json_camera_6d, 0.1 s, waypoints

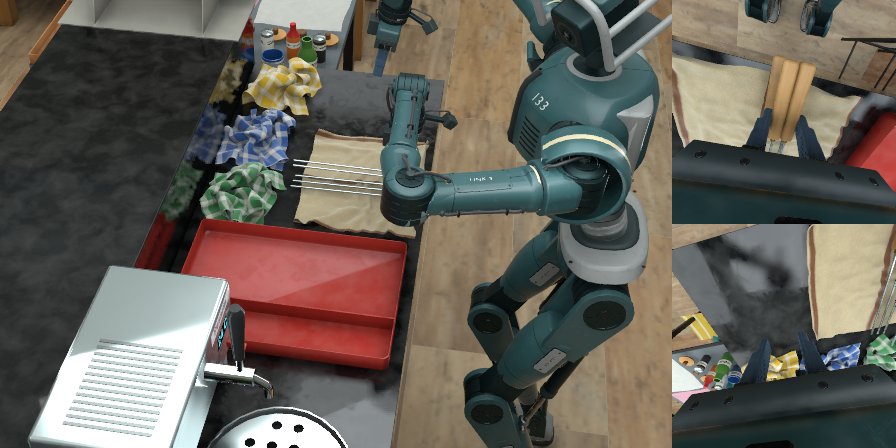R 96 -349 2184, -19 71 68, -15 66 -73, 39. L 136 -102 2052, -3 74 67, -15 66 -74, 33. Base. Camera 1359, 1 -74 -67
{"right": {"position": [0.096, -0.349, 2.184], "rotation": [0.971, 0.238, 0.021, -0.147, 0.663, -0.734], "gripper": 0.039}, "left": {"position": [0.136, -0.102, 2.052], "rotation": [0.988, 0.125, -0.089, -0.150, 0.657, -0.739], "gripper": 0.033}, "base": [0.000, 0.000, 0.000]}

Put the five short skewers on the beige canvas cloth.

{"right": {"position": [0.095, -0.348, 2.184], "rotation": [0.971, 0.238, 0.020, -0.147, 0.663, -0.734], "gripper": 0.039}, "left": {"position": [0.136, -0.094, 2.063], "rotation": [0.988, 0.125, -0.090, -0.150, 0.657, -0.739], "gripper": 0.027}, "base": [0.000, 0.001, 0.000]}
